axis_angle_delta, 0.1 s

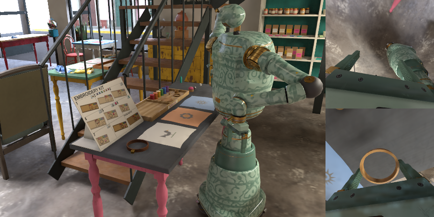R -103 -509 919, -1 -1 -100, -83 -56 1, 99. L 258 402 891, 0 0 -100, 0 -100 0, 110. Base. Camera 933 1450 1520, -27 -90 -35, -95 30 -2

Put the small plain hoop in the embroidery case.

right position: 4.3 0.6 0.2; rotation: 0.00 0.01 1.00 1.0; gripper: 9.6
left position: 0.1 -0.1 0.0; rotation: 0.72 0.66 -0.22 0.1
base: 0.0 0.0 0.0
